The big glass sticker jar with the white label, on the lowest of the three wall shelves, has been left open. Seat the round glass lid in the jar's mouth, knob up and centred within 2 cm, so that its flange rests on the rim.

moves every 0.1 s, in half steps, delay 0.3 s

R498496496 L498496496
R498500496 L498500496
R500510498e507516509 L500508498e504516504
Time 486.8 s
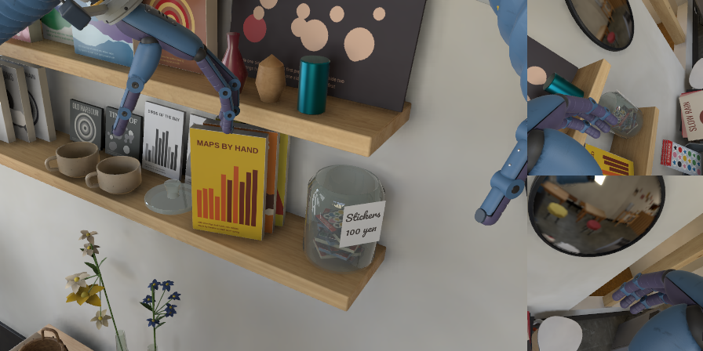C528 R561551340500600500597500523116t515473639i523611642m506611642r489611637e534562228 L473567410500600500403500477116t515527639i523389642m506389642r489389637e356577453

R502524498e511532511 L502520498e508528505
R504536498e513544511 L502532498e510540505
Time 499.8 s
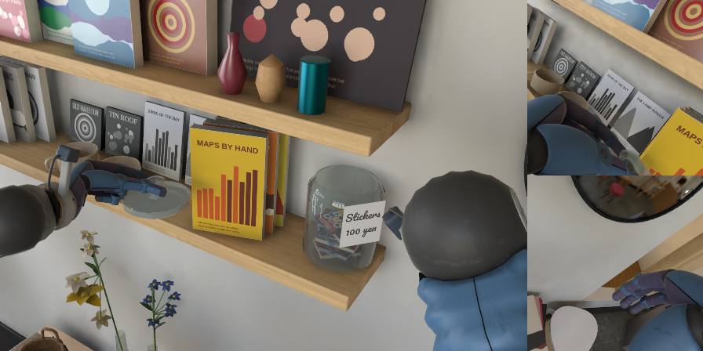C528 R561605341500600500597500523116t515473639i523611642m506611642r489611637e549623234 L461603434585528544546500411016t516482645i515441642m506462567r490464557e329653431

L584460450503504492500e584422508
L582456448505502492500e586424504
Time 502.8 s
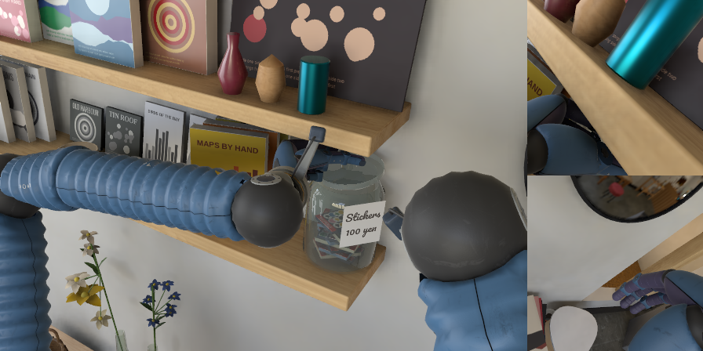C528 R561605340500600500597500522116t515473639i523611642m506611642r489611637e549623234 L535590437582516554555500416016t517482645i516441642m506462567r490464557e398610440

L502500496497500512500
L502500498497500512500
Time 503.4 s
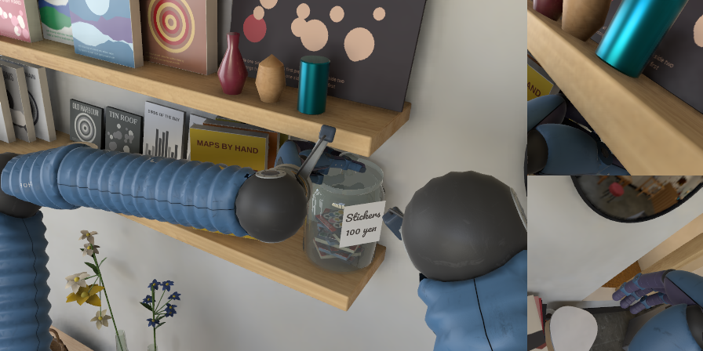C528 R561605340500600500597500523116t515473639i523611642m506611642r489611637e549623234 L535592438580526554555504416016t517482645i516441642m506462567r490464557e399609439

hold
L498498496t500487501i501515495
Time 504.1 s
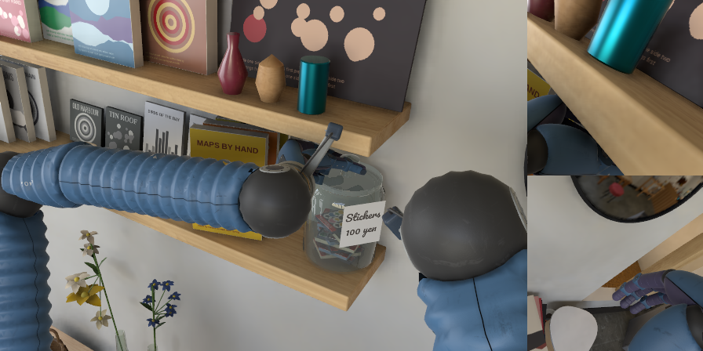C528 R561605340500600500597500523116t515473639i523611642m506611642r489611637e549623234 L535593438579531554555505417017t517483645i515440643m506462567r490464557e400608439

Lt500503500i500498500m500501500
Lt499507499i500491499m500501503r501502503
Lt499510499i500487500m500502505r501502506
Lt499507499i500490500m501504507r501504512
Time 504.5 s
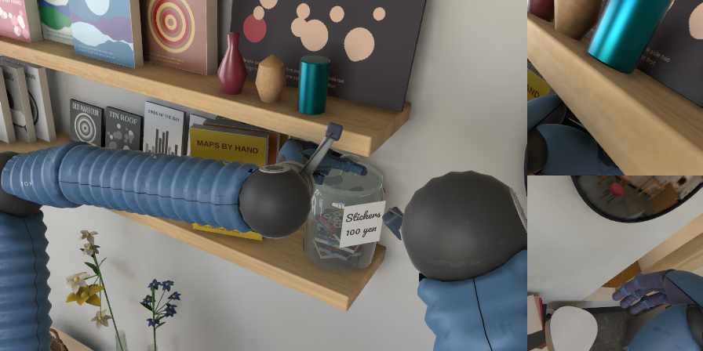C528 R561605340500600500597500523116t515473639i523611642m506611642r489611637e549623234 L535593438579531554555505417019t517485645i516438642m506463567r490464557e400608439

Lt499502499i500496500m500502506r500503511
Lt499498500m500500503r500500509
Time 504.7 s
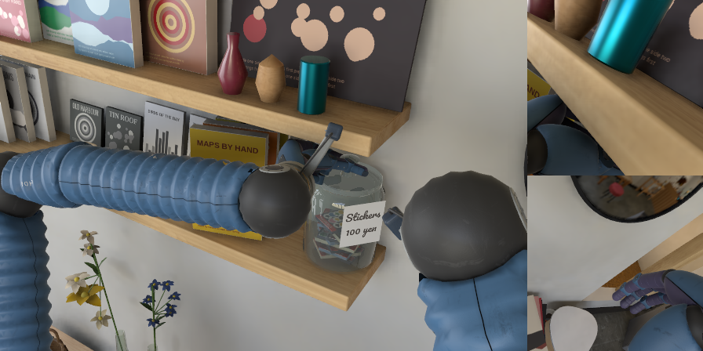C528 R561605340500600500597500523116t515473639i523611642m506611642r489612637e549623235 L535593438579531554555505417026t517489644i516433642m506463569r491465559e400608439

Lm500500503r500500508
Lt499498500m500500503
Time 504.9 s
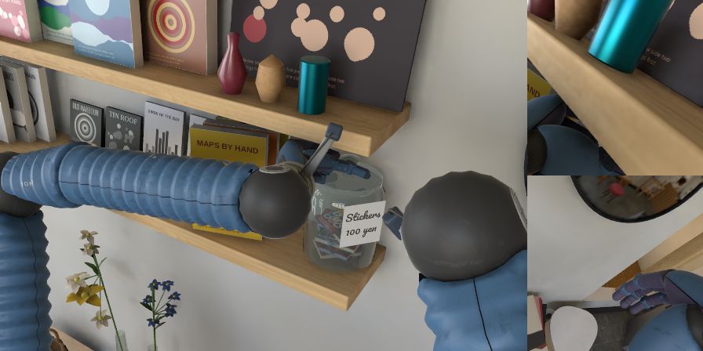C528 R561605340500600500597500523116t515473639i523611642m506611642r489611637e549623235 L535593438579530554555505417033t516494644i516426642m507466573r491468566e400608439

L496496496r500501504
L485494487498500498500t499499500m500500503r500500503
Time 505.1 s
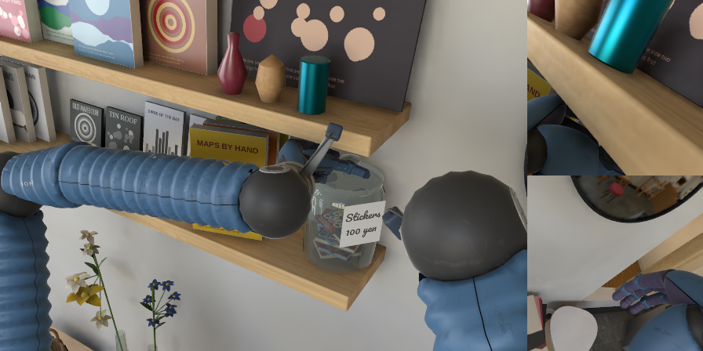C528 R561605340500600500597500523116t515473639i523611642m506611642r489611637e549623235 L535593438579530554555505417032t516493644i516426642m506465575r491468571e400608439

L470490476494500498500m500500503r500499501
L449486462494504498500r500500496
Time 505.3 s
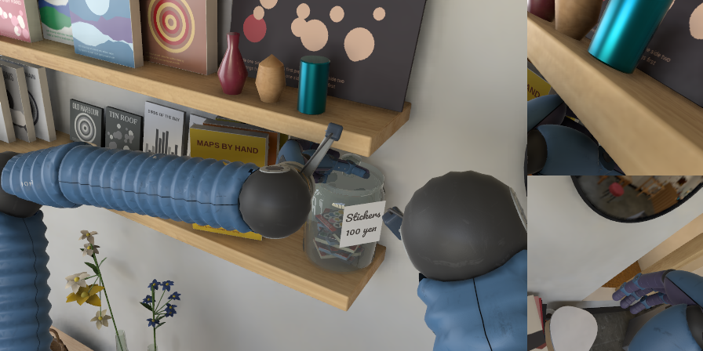C528 R561605340500600500597500523116t515473639i523611642m506611642r489611637e549623235 L535593438579530554555505417032t516492644i516426642m506465575r491469575e400608439

L435482455496506500500i499500500m500500502r500500494
L423480452496510500500r500501495
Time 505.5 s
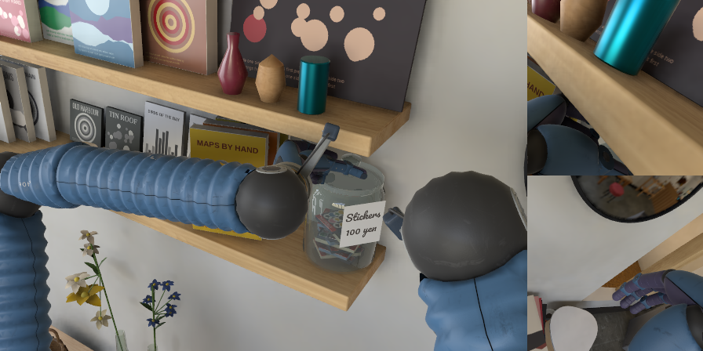C528 R561605341500600500597500523116t515473639i523611642m506611642r489611637e549623235 L534593436579531553555503417031t516491644i516426642m506465577r491469577e399609438

L422480450498512500500m500501502r500500497
L425480452500512500500
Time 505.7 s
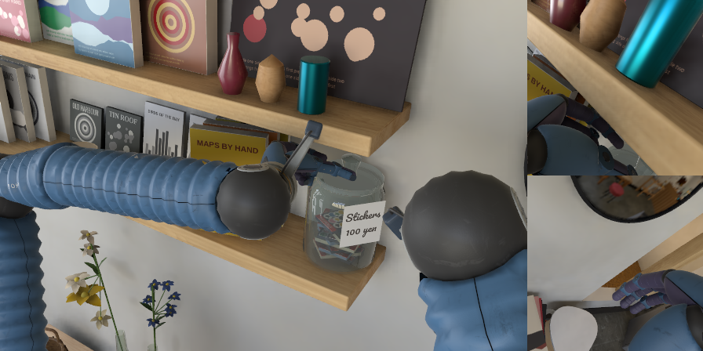C528 R561605340500600500597500523116t515473639i523611642m506611642r489611637e549623235 L528592432580531551554501416031t516492644i516426642m506465578r491468575e396609438

L433482457500512500500
L448484466500508502500
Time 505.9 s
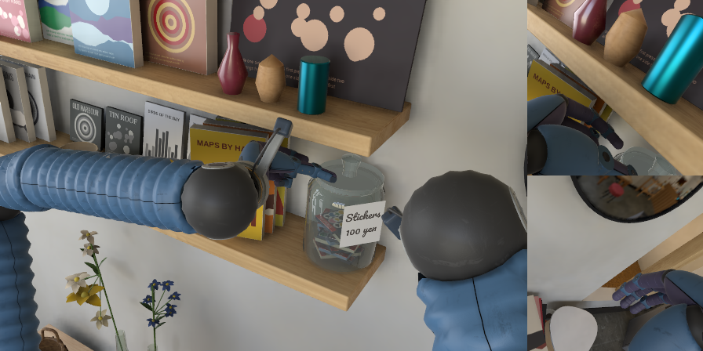C528 R561605340500600500597500522116t515473639i523611642m506611642r489612637e549623235 L519590427582531548550500414031t516492644i515426642m506465578r491469571e390611439

L464488475500506502500
L481492485
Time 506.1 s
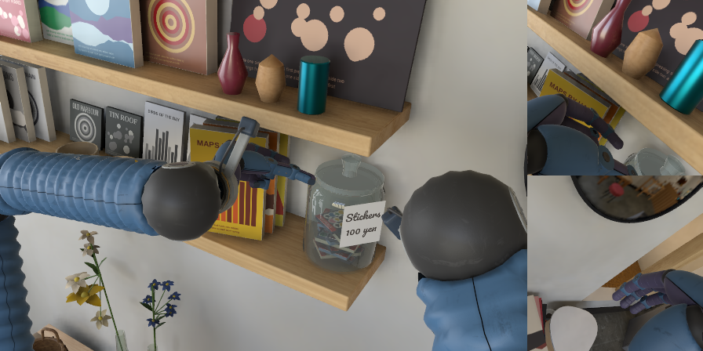C528 R561605340500600500597500523116t515473639i523611642m506611642r489611637e549623235 L514589423584531545547500412031t516492644i515426642m506465579r491469571e385614440

hold
hold
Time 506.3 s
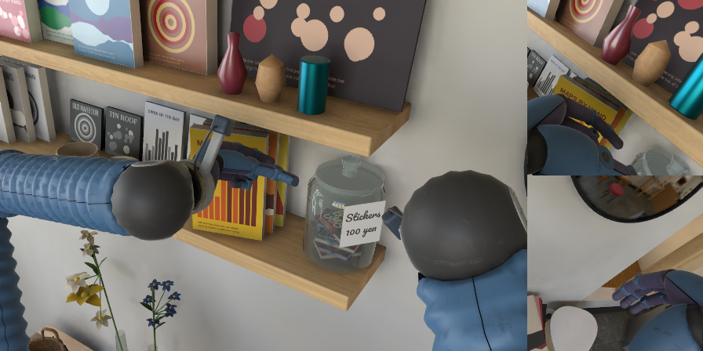C528 R561605340500600500597500523116t515473639i523611642m506611642r489611637e549623234 L507587419585532542544500410031t516492644i515426642m506465579r491468570e381616440

hold
hold
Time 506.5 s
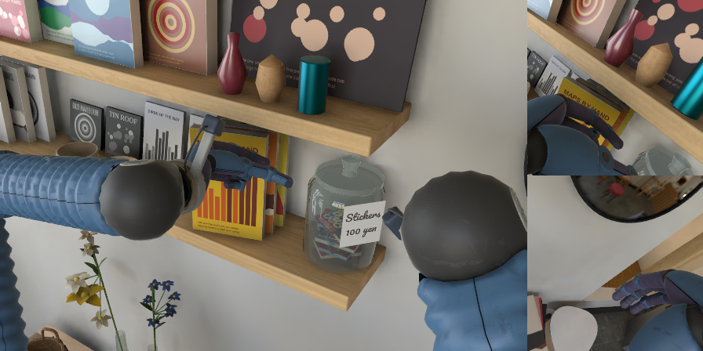C528 R561605340500600500597500523116t515473639i523611642m506611642r489612637e549623234 L506587418585532541543500410031t516492644i515426642m506465579r491468570e380617440

hold
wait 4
L496494496
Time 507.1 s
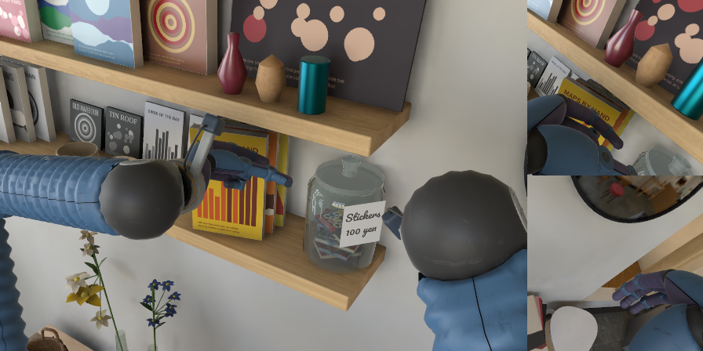C528 R561605340500600500597500523116t515473639i523611642m506611642r489611637e549623235 L506587418585532541543500410031t516492644i515426642m506465579r491468570e379617440

hold
L498496498
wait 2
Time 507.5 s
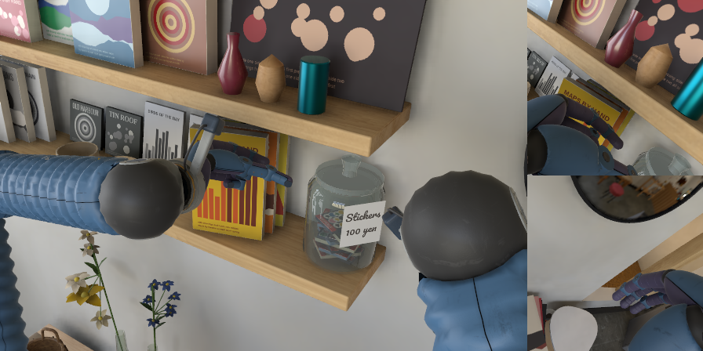C528 R561605340500600500597500523116t515473639i523611642m506611642r489611637e549623235 L505587418585532541543500410031t516492644i515426642m506465579r491468570e379617440

hold
hold
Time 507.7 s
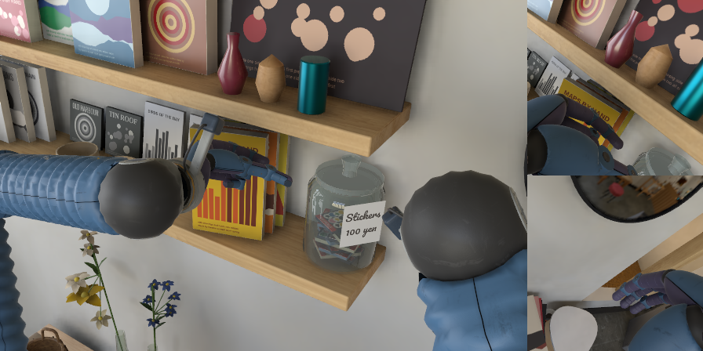C528 R561605340500600500597500523116t515473639i523611642m506611642r489611637e549623235 L505586418585532541543500410031t516492644i515426642m506465579r491468570e379617440

hold
hold
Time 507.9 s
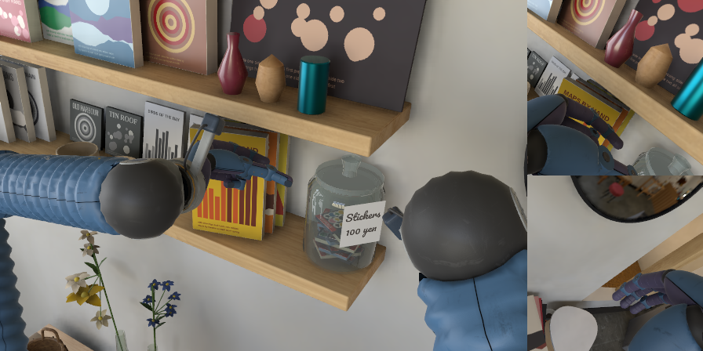C528 R561605340500600500597500523116t515473639i523611642m506611642r489611637e549623235 L506587418585532541543500410031t516492644i515426642m506465579r491468570e379617440

hold
hold
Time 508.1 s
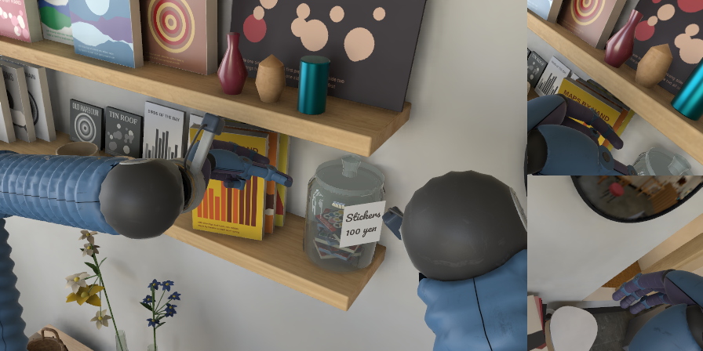C528 R561605340500600500597500523116t515473639i523611642m506611642r489611637e549623235 L506587418585532541543500410031t516492644i515426642m506465579r491468570e379617440

hold
hold
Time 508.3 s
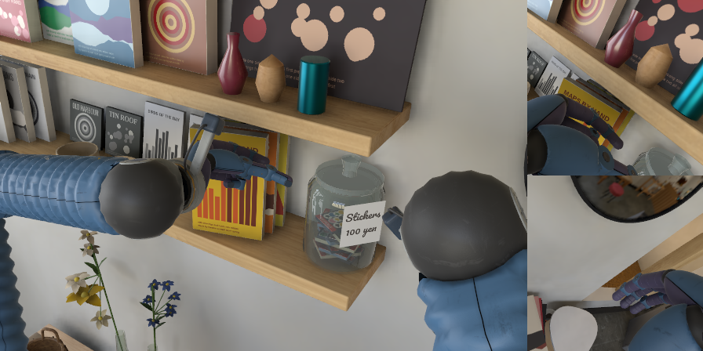C528 R561605340500600500597500523116t515473639i523611642m506611642r489611637e549623235 L506587418585532541543500410031t516492644i515426642m506465579r491468570e379617440

done
